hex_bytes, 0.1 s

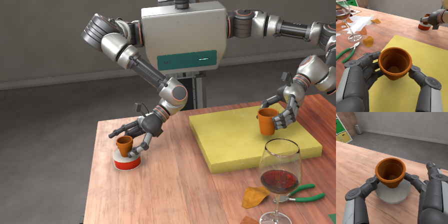R -190 634 1007, -73 48 -49, -56 0 83, 49, tips 0 -35 145, 23 82 143, 0 32 147, -23 82 143. L 284 576 1033, -71 49 -51, -56 5 83, 52, tips 0 40 145, 23 -32 147, 0 -29 147, -23 -23 146. Camera 687, -4 45 89, 100 8 0

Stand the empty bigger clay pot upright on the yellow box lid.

7E38057A28008008005B38007B78018008357D68008498018008357D6800800800800800800B5A800800800800800800800800800800800800
